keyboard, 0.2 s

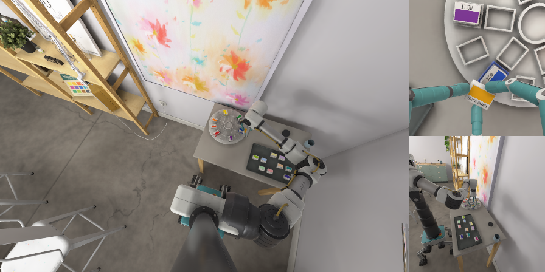R 282 1063 446, 0 100 -1, 28 1 96, 25, tips 0 -17 199, 17 9 199, -17 10 199. Base. Camera 1128, 0 93 36, 100 0 0

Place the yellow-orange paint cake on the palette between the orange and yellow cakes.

> a29 w24 q8 x15
